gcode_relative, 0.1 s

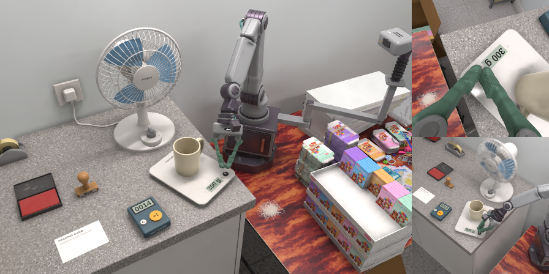R 432 -16 55, 63 11 -77, 17 -98 0, 0. Camera 1225 142 845, -74 -20 -65, -27 96 1

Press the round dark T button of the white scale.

G91 G1 X0.0 Y0.0 Z0.0 A0.0 B0.0 C0.0 S0.2
